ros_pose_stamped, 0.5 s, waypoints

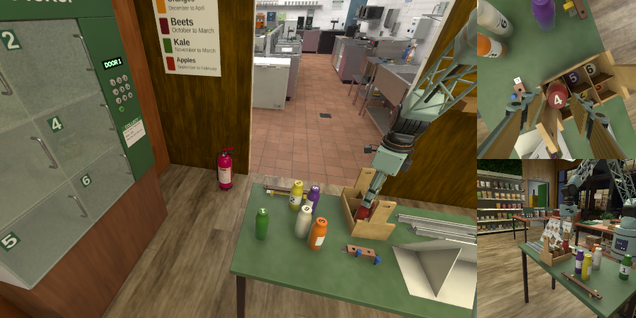R 785 -135 199, 0 0 -100, 86 -51 0, 58. Base. Camera 65 231 814, 79 20 -57, 24 -97 0
pose: {position: {x: 0.7849, y: -0.1350, z: 0.1986}, orientation: {x: 0.869, y: 0.495, z: 0.001, w: 0.001}}
gripper: {position: 0.0583}
base: {forward: 0.0000, left: 0.0000, turn_left: 0.000}

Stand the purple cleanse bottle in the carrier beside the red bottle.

pose: {position: {x: 0.8320, y: 0.0570, z: 0.2189}, orientation: {x: 0.693, y: 0.721, z: 0.000, w: 0.000}}
